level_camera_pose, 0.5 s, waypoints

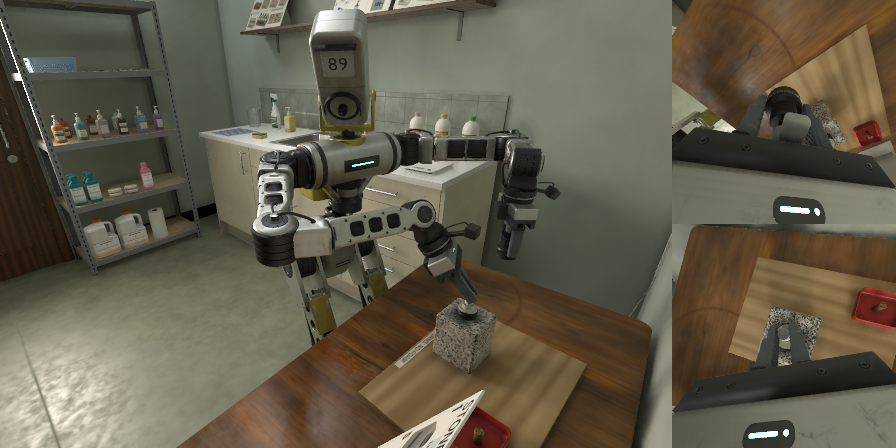R 277 451 625, 57 80 -21, -34 0 -94, 15. L 408 409 755, 0 100 1, -8 1 -100, 48. Base. Camera 626, -1 41 91, 100 2 0
R569613406557580479466500406015 L602602439500600501492501400048 B500500500

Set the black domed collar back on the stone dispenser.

R569616406557580479466500406009 L602602439500600501492501400038
